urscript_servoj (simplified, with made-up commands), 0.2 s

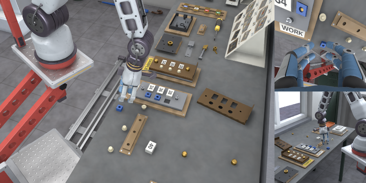R joints 71 29 133 -12 30 73, 346 -336 78, -16 15 -97, -68 -73 0, 31, tips 18 -24 147, 18 24 147, -18 24 147, -18 -23 147. Torso joints 459. Base. Camera -115 -864 830, 49 49 -72, 71 -70 1
servoj([1.2410, 0.5136, 2.3167, -0.2093, 0.5217, 1.2672])
rq_move(192)
set_thumb([0.018, -0.024, 0.147])
set_index([0.018, 0.024, 0.147])
set_middle([-0.018, 0.024, 0.147])
set_ring([-0.018, -0.023, 0.147])
set_torso([0.459])
set_base([0.000, 0.000, 0.0000])

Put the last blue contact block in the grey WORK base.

servoj([1.3164, 0.5634, 2.3243, -0.1400, 0.5431, 1.4512])
set_index([0.018, 0.023, 0.147])
set_ring([-0.018, -0.024, 0.147])
set_base([0.000, 0.000, 0.0001])
